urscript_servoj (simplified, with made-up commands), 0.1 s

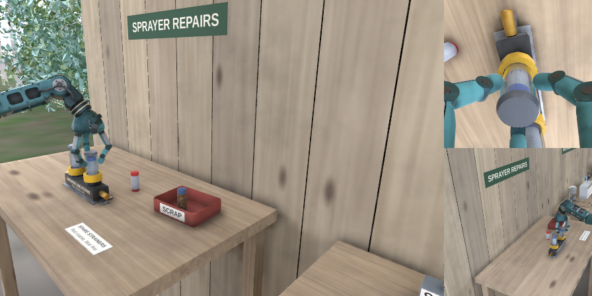R joints 23 19 87 -19 -70 -151, 497 -215 130, 0 -1 -100, -63 78 -1, 38, tips 0 -28 151, 24 14 152, -23 13 151. Torso joints 839. Base. Camera -78 -1110 452, 80 54 -27, 56 -83 2
servoj([0.4009, 0.3286, 1.5193, -0.3348, -1.2234, -2.6413])
rq_move(189)
set_thumb([0.000, -0.028, 0.151])
set_index([0.024, 0.014, 0.152])
set_middle([-0.023, 0.013, 0.151])
set_torso([0.839])
set_base([0.000, 0.000, 0.0000])

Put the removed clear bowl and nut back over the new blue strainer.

servoj([0.4098, 0.3306, 1.4914, -0.3050, -1.1978, -2.6782])
rq_move(181)
set_thumb([0.000, -0.032, 0.152])
set_index([0.027, 0.016, 0.152])
set_middle([-0.027, 0.015, 0.151])
